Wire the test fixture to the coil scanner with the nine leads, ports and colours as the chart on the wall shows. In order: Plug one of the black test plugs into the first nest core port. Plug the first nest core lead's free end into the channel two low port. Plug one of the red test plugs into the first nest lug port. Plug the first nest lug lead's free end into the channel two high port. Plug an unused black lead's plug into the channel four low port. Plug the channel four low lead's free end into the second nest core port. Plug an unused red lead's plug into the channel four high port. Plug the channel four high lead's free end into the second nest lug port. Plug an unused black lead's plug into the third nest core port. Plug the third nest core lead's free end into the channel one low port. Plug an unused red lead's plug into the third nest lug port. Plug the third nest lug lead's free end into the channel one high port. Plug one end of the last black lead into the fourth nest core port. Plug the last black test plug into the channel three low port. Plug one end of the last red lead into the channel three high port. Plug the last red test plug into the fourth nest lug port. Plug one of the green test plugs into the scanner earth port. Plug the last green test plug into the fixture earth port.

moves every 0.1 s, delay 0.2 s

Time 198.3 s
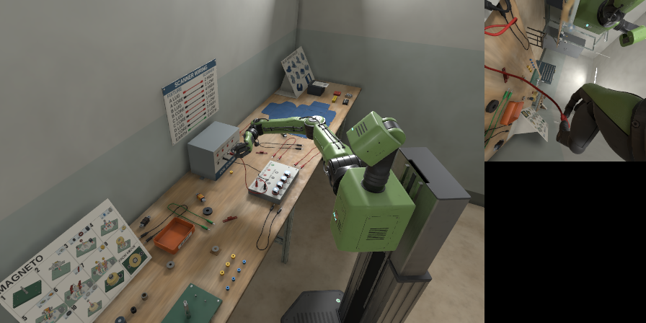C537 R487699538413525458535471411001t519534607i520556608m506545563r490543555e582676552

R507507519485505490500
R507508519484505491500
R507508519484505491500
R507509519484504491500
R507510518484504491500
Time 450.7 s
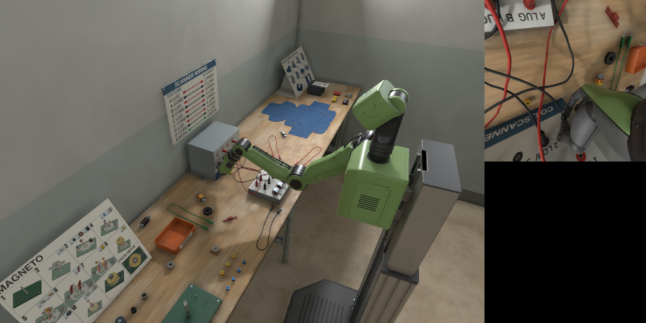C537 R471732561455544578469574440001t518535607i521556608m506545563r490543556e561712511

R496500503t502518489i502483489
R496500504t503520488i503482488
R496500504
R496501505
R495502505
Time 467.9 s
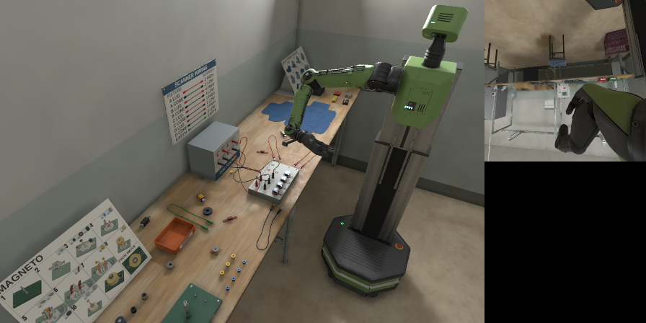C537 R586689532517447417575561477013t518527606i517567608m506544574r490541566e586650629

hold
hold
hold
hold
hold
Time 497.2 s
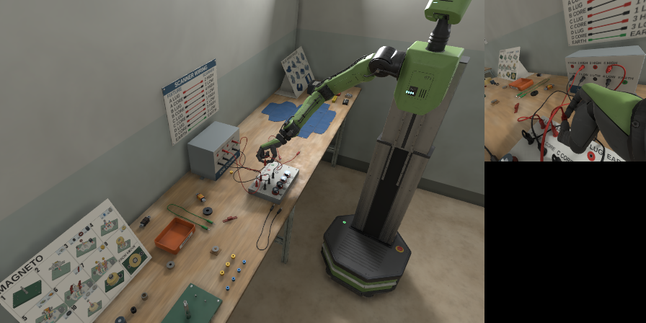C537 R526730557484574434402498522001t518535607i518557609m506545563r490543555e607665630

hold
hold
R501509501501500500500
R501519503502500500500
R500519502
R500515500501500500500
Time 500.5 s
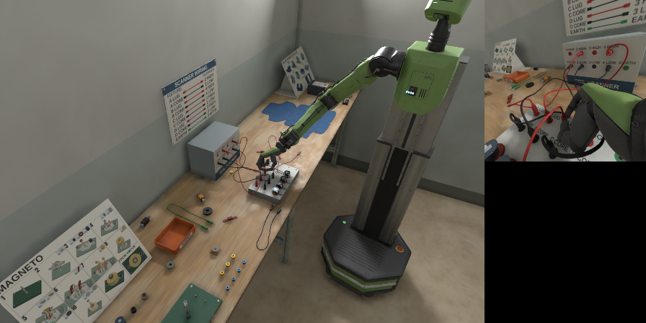C537 R527742558483575436403497522001t518535607i518557609m506545563r490543555e611673622

R500505499t501511494i502490493
R500505500500501499500t501512493i503488492
R500504500500501499500t501514492i503486491
R501504500t501516490i503485490
R501504500t502518489i504483489
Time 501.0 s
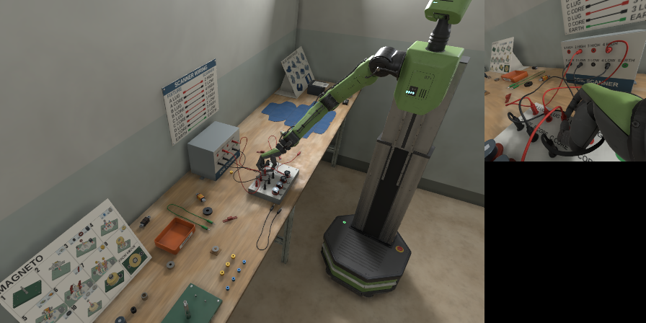C537 R527744558483575436403499524001t518535607i518557608m506545563r490543555e611674621

R501504499500501499500t502520487i504481487
R501505498
R500505498500501499500
R499506499
R499506500501501499500
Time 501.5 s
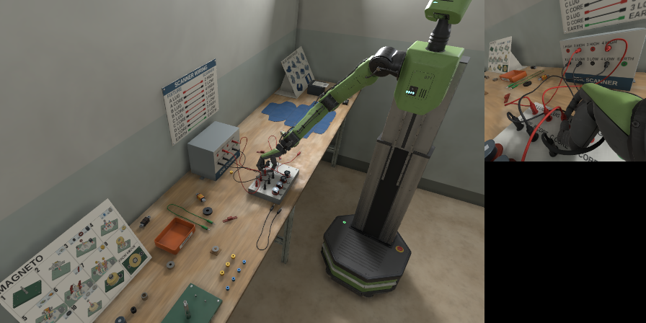C537 R527744558483575436403499525001t518535607i518557608m506545563r490543555e611675620

R499506500
R499507501
R501507501
R502508501
R501506499
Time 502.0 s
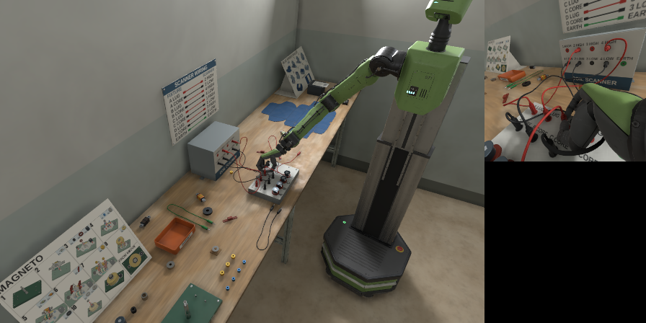C537 R526745558482575437404499526001t519535607i518557608m506545563r490543555e611675620

R501506499
R501506498500501499500
R500506499
R500506499
hold
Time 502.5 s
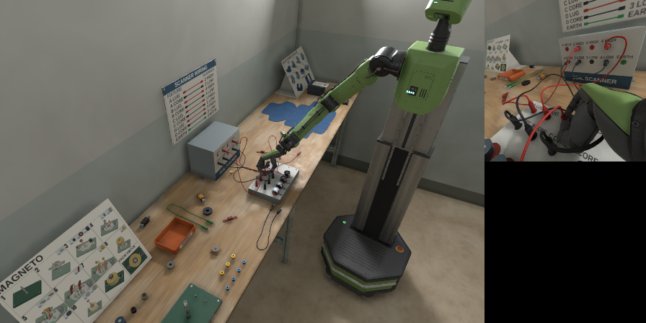C537 R527746558482575437404500527001t519535606i518557608m506545563r490543555e612675619

hold
R500502499501499500500t500510495i502490495
R500499500501498501500t500501500i500499500
R500499499500498501500t500498500i500501500
Rt500497500i499503500
Rt500496500i499505500
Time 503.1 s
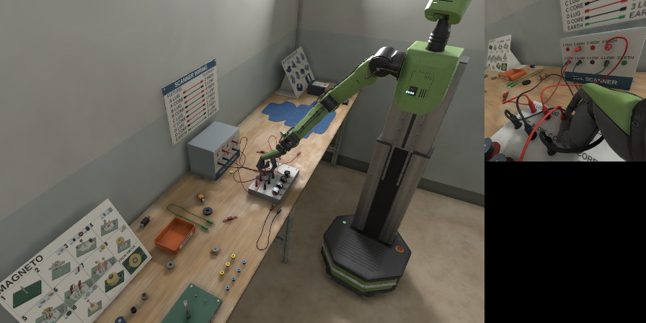C537 R526745558483576437403499525002t519534607i518557608m506545563r490543555e611675620

Rt500494500i499508500m500499503r500499502
Rt499497500i499506500m500499507r500499505
Ri500503499m500498507r500499505
R500493505t499499499i500502499m500499507r500499505
R499482512t499498500m500500505r500499505
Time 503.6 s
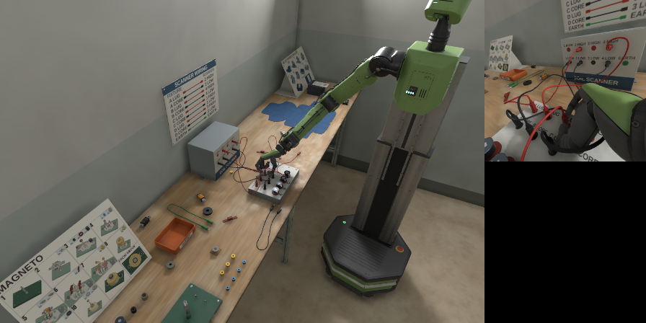C537 R527745558483576437403499524011t518529607i517565608m506544569r490542560e611675620

R500470518501501499500r500499505
R502461520501501498500t500499500r500499504
R504457519502500497500m500500501r500499502
R506460515504500496500
R509473517508501496500
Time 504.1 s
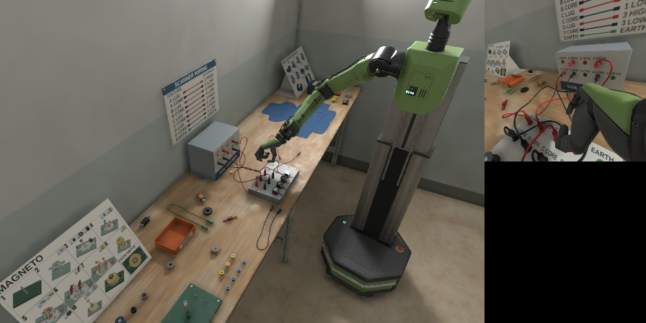C537 R527728567484577438403501526013t517527606i517567607m506543574r490540566e604657636

R512492526513503497500
R514506534517503498500
R514515538518503499500
R514517540519502500500
R515516539519501499500
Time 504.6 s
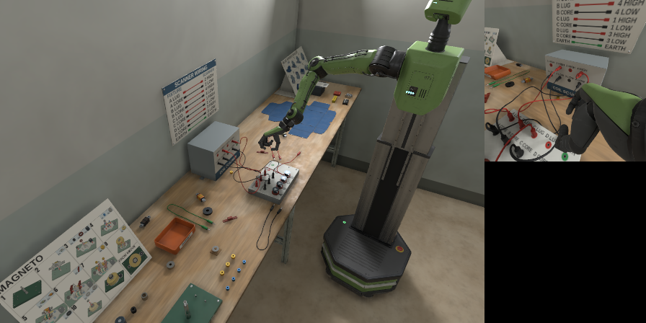C537 R533726583485591460405498530013t518527606i517567607m506543574r490540566e596637642

R517514537519500499500
R517511534519500499500
R517508532519499499500
R518506530519498498500
R518504527518498497500
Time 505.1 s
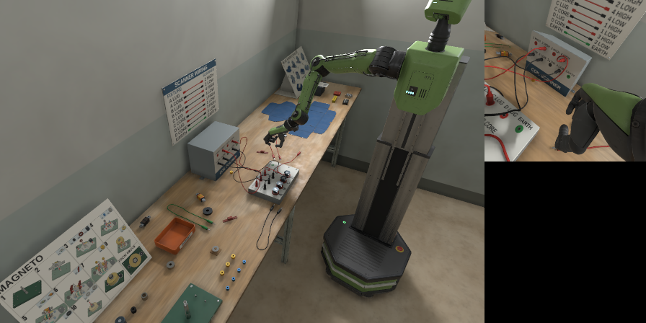C537 R541733604486599495405488528013t517527606i517567607m506543574r490540566e599636644

R517502525518497497500
R517500522518496497500
R517498520518496496500
R517496518518496496500
R517495517518496495500
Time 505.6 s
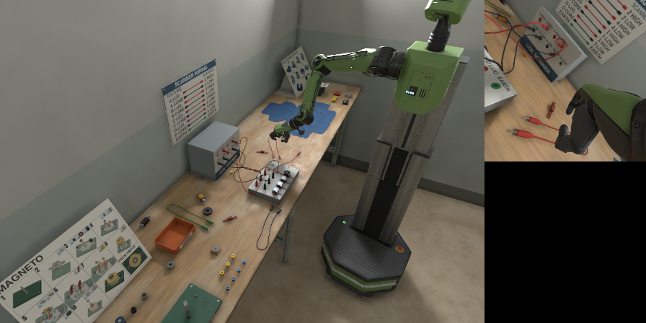C537 R550733618491596527403486517013t518527606i517567607m506543574r490540566e602636646

R517493516518495495500
R517491515518495494500
R516490513517495494500
R516490512517495493500
R515488511517495493500
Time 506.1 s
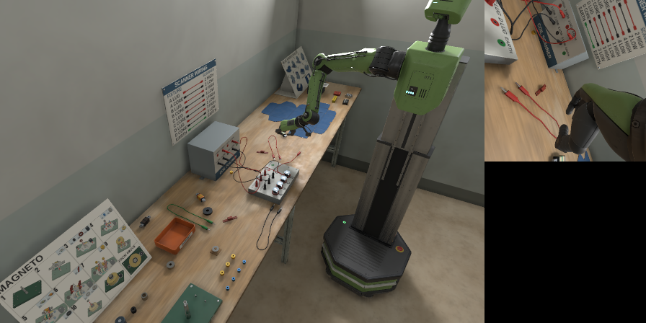C537 R559728628495582557400492504013t518527606i517567607m506543574r490540566e603635648

R516487511517496493500
R516485510517496493500
R516485509516496492500
R515484508516496492500
R515483508516496491500
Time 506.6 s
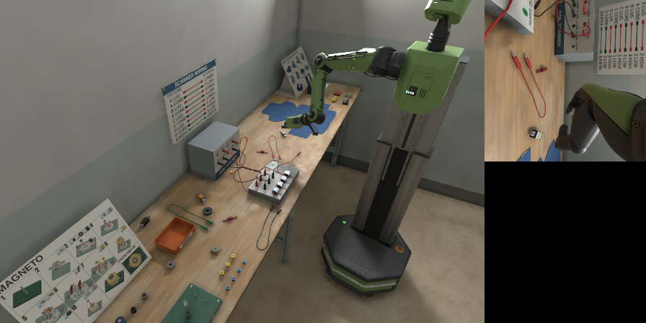C537 R568720635499561579400505495013t517527606i517567607m506543574r490540566e604635649

R514483507515496491500
R512485506513497493500
R510487505511498494500
R508490503509499495500
R505493502506499497500
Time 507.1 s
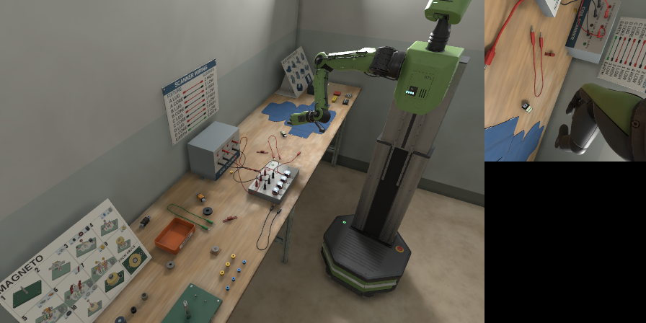C537 R575710639500538592403521491013t517527606i517567607m506543574r490540566e604634649

hold
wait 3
R501500499500500500500
R500500499
hold
hold
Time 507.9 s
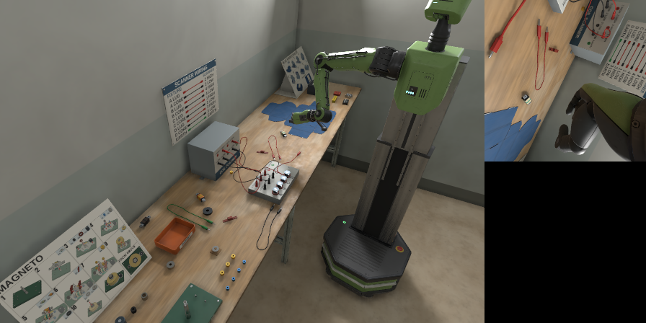C537 R576708640500533594403525492013t517527606i517567607m506543574r490540566e605634649

hold
B504500500
B514500500
B528500500
B541500500
B551500500
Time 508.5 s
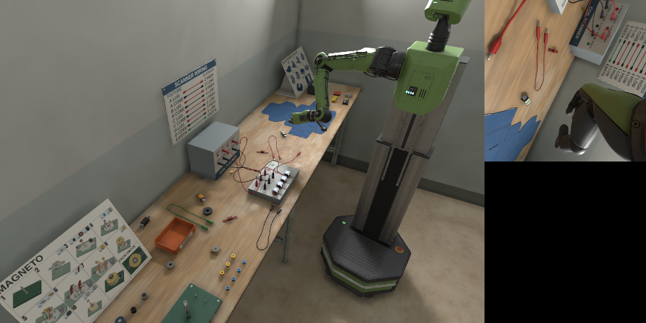C537 R574708638500534594403524492013t517527606i517567607m506543574r490540566e601634645

B557500500
B558500500
B554500499
B547500499
B537500500
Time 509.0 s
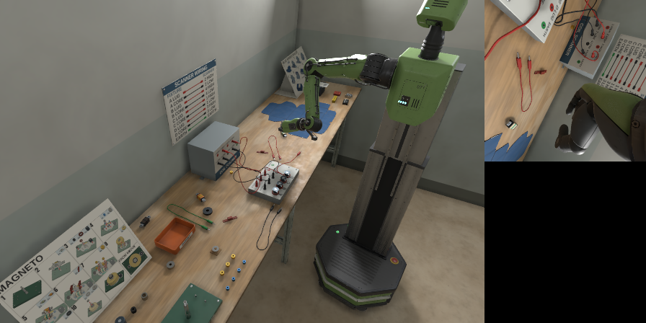C537 R556708613500533594403525492013t517527606i517567607m506543574r490540566e583634621

B524500500
R502500502
hold
hold
hold
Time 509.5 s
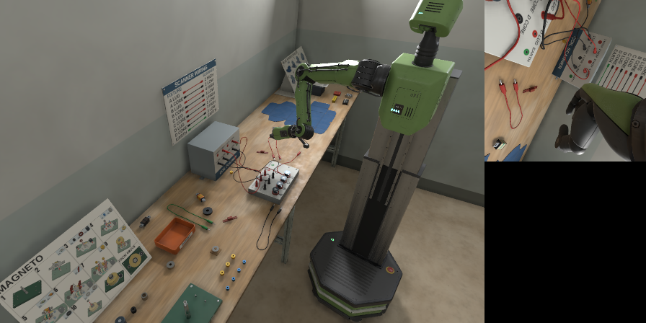C537 R547709602501533594403525492013t517527606i517567607m506543574r490540566e577634612

hold
hold
hold
hold
hold
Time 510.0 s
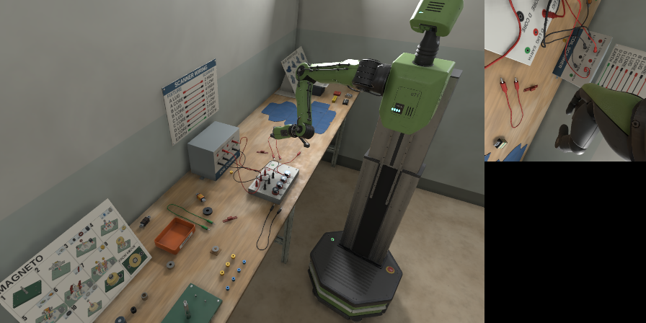C537 R548709603501533594403525492013t517527606i517567607m506543574r490540566e577634612

hold
hold
R500505499e500505500
R500513500e500514500
R501521500e501521500
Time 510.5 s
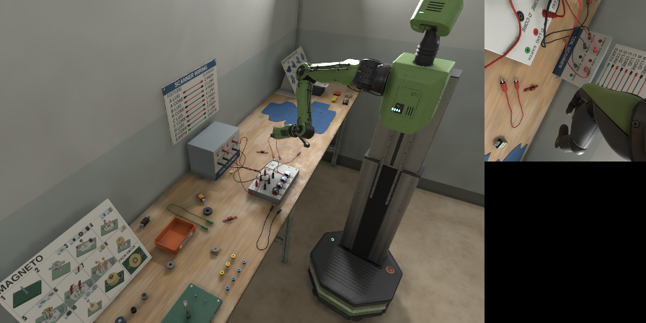C537 R548709603501533594403525492013t517527606i517567607m506543574r490540566e577635612

R500526500e502524501
R500528499e503526501
R501526499e502525501
R501522499e500522500
R501515500e497517499
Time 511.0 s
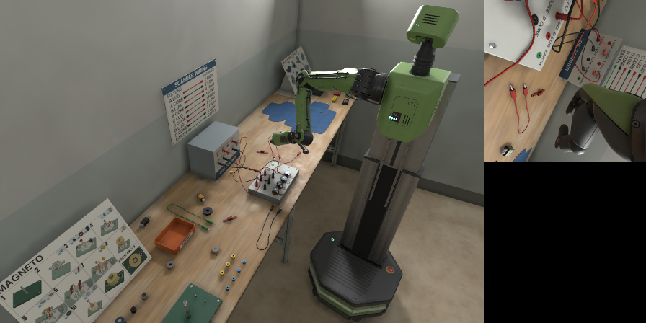C537 R548721603501534594404525492013t517527606i517567607m506543574r490540566e577648613

hold
R500501499
hold
hold
R501501500
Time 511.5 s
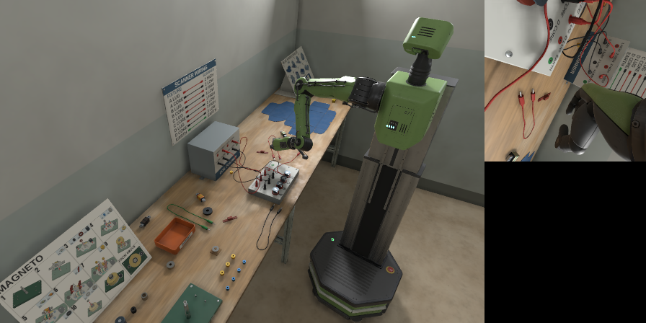C537 R548726603500533594403525492013t517527606i517567607m506543574r490540566e577652612

R505504500497503502500
R509508500494506504500
R513511499492508505500
R516514498490510506500
R518515498489511507500
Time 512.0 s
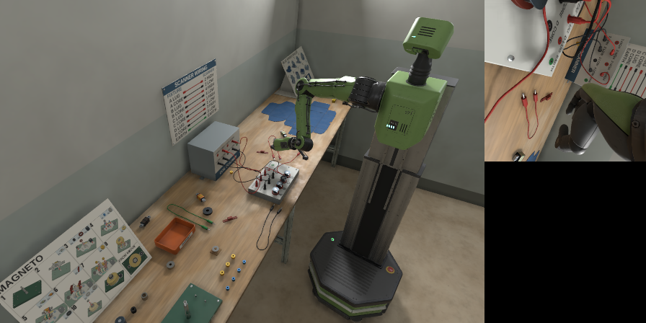C537 R551729603505539592402521496013t517527606i517567607m506543574r490540566e580654614

R519514499490512507500
R525512506493513506500
R532509514496514506500
R536503524501513504500
R536499530505512503500
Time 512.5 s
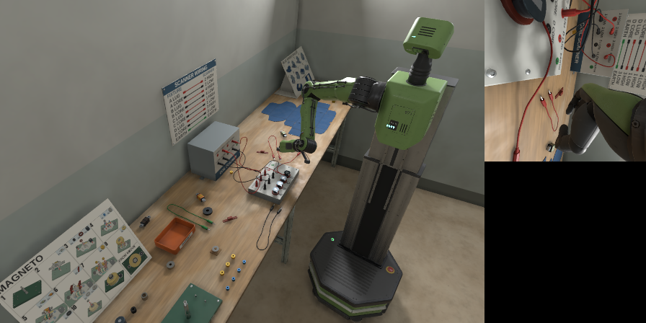C537 R563737604519555581402510516013t518527606i517567607m506543574r490540566e590659617

R529502527503512505500
R520508521499512508500
R511512512496510508500
R504513505494507508500
R501512501494505506500
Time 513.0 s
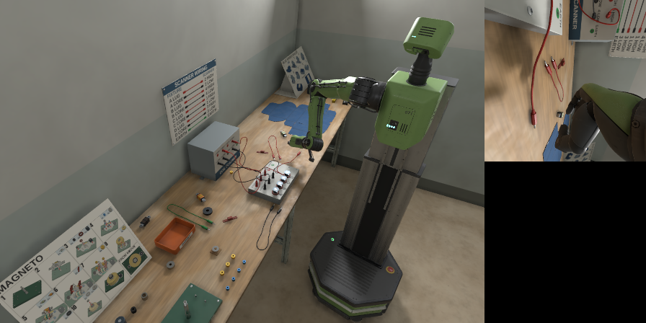C537 R578739617531557576408499538013t517527606i517567607m506543574r490540566e599658621

R501509501496504504500
R500505500498502503500
hold
hold
hold
